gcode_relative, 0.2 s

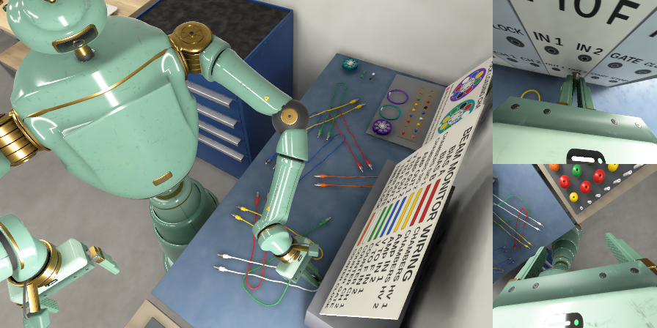R 418 -224 406, 0 0 -100, 0 -100 0, 110. L 602 207 69, 62 25 -75, 37 -93 0, 11. Base. Camera 746 5 993, -52 23 -82, 55 83 -11

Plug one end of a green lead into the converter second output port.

T2 G91 G1 X-2.7 Y-1.2 Z0.0 A0.0 B0.0 C0.0 S0.0
